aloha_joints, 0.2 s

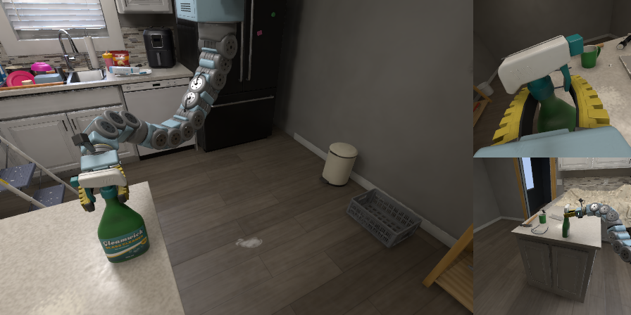R joints 65 15 -2 21 58 -27 135, 665 -503 197, 97 -1 -26, -1 -100 0, 51. Torso joints 413. Camera 1127 -414 568, -74 38 -55, 44 90 1
[1.129, 0.265, -0.035, 0.364, 1.006, -0.465, 2.361, 0.55, 0.413]

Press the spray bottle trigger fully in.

[1.127, 0.265, -0.035, 0.365, 1.004, -0.465, 2.365, 0.44, 0.413]
